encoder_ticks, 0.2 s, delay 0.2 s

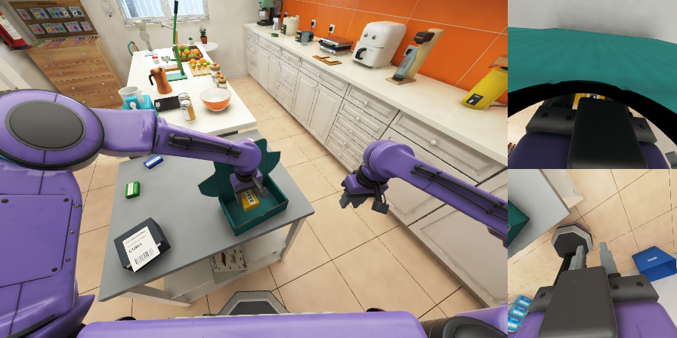R joints 85 82 99 127 -51 -114 82, 400 -320 1010, 1 -1 -100, 0 -100 1, 29. L joints 128 5 46 98 -32 -64 103, 459 14 969, 0 1 -100, 39 -92 -1, 54. Torso joints 783. Base. Head -2 49. Camera 128 -2 1497, 66 -2 -75, -3 -100 0
3013,2985,3173,3488,1465,747,2981,29,3501,2109,2567,3163,1689,1325,3219,54,783,0,0,2048,2031,2603

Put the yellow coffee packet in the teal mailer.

3013,2984,3174,3488,1466,746,2983,29,3363,1962,2548,2945,1716,1332,3242,50,783,0,0,2048,2030,2603
